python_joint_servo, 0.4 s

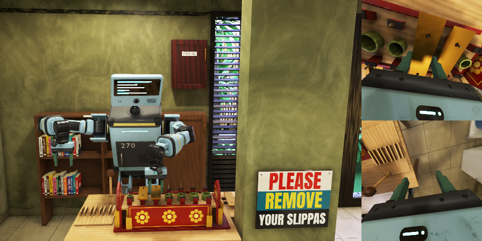R joints 139 64 -102 104 -79 95 -140, 480 -368 1013, 0 0 -100, 0 -100 0, 70. L joints 121 16 -102 57 99 -83 41, 644 139 911, 0 0 -100, 0 -100 0, 48. Torso joints 402. Base. Camera 2189 156 1538, -98 7 -17, 7 100 1
right.servo_j([2.418, 1.123, -1.781, 1.822, -1.385, 1.656, -2.447])
right.gripper.move(0.070)
left.servo_j([2.119, 0.276, -1.781, 0.997, 1.736, -1.453, 0.707])
left.gripper.move(0.048)
torso.move(0.402)
base.move(0.000, 0.000, 0.000)

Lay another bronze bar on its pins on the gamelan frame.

right.servo_j([2.418, 1.124, -1.781, 1.823, -1.385, 1.656, -2.447])
left.servo_j([2.115, 0.280, -1.781, 1.004, 1.732, -1.448, 0.711])
left.gripper.move(0.036)
